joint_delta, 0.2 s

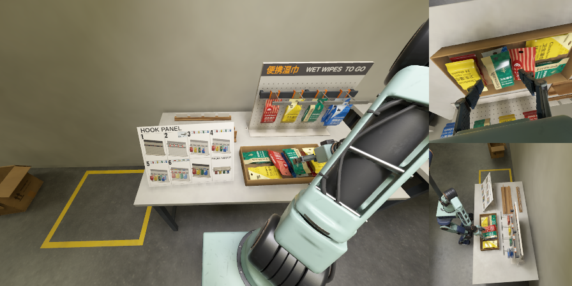R joints 42 30 -11 119 60 32 -111, 410 -307 117, 42 6 -90, -13 99 1, 94. Torso joints 322. Base. Camera -2 134 715, 66 -1 -75, -2 -100 0

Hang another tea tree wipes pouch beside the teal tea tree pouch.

R512546533486547467461501 B500500500
